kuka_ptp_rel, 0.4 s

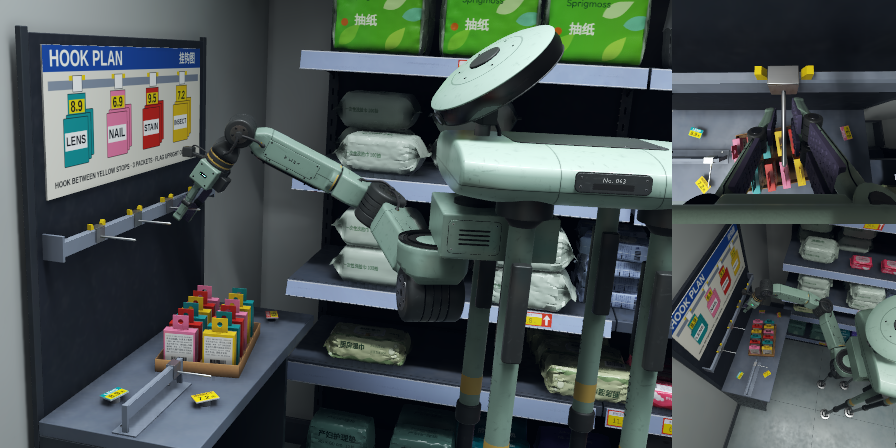R joints 81 102 -65 82 -91 82 18, 774 -368 327, 56 -11 -82, -23 -97 -2, 18. Torso joints 594. Base. Camera 394 1345 720, 1 -97 -23, -100 -2 5

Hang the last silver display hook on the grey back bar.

PTP_REL {A1 0.83, A2 0.85, A3 1.05, A4 0.53, A5 0.96, A6 0.99, A7 0.15}
GRIP(18.0)
